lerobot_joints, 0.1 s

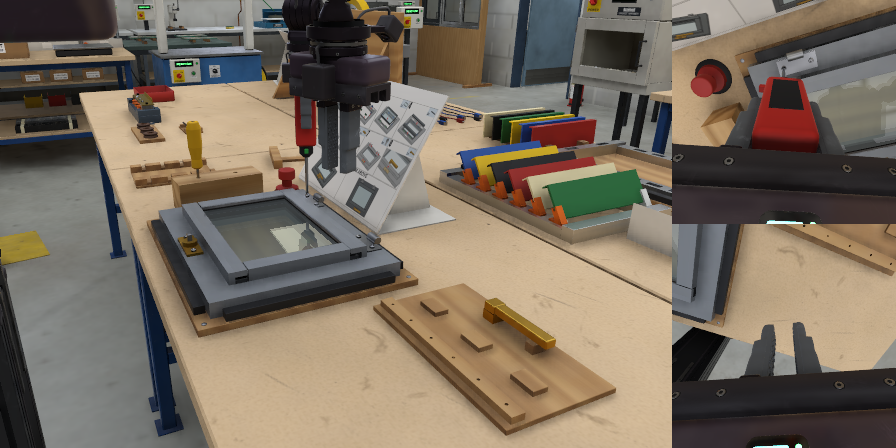R joints 107 65 -116 132 -77 -2 -50, 347 -242 267, 1 1 -100, 42 -91 0, 17. L joints 102 41 -125 92 -63 8 -61, 507 249 209, 0 0 -100, -36 -93 0, 42. Torso joints 931. Base. Camera 60 -838 452, 40 84 -37, 90 -43 0
{"right_j1.pos": 106.5, "right_j2.pos": 65.2, "right_j3.pos": -115.5, "right_j4.pos": 132.0, "right_j5.pos": -77.1, "right_j6.pos": -2.2, "right_j7.pos": -49.9, "right_grip.pos": 15, "left_j1.pos": 102.3, "left_j2.pos": 41.4, "left_j3.pos": -125.3, "left_j4.pos": 92.3, "left_j5.pos": -62.6, "left_j6.pos": 7.9, "left_j7.pos": -60.8, "left_grip.pos": 38, "t1.pos": 931.2, "forward.pos": 0.0, "left.pos": 0.0, "turn_left.pos": 0.0}

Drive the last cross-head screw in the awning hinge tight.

{"right_j1.pos": 106.4, "right_j2.pos": 64.9, "right_j3.pos": -115.5, "right_j4.pos": 131.7, "right_j5.pos": -77.1, "right_j6.pos": -2.1, "right_j7.pos": -50.0, "right_grip.pos": 15, "left_j1.pos": 101.6, "left_j2.pos": 41.3, "left_j3.pos": -125.5, "left_j4.pos": 91.9, "left_j5.pos": -61.9, "left_j6.pos": 7.6, "left_j7.pos": -61.1, "left_grip.pos": 29, "t1.pos": 930.9, "forward.pos": 0.0, "left.pos": 0.0, "turn_left.pos": 0.0}
